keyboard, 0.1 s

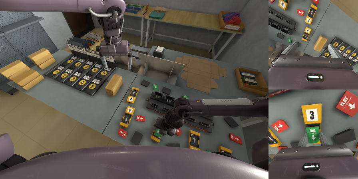R 159 655 145, -14 99 -2, 86 11 -50, 41. L -82 323 377, 0 100 0, -100 0 0, 110. Base. Head 0 54. Camera 1551, 0 81 58, 100 0 0

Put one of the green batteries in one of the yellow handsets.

R> a1 f4 x10
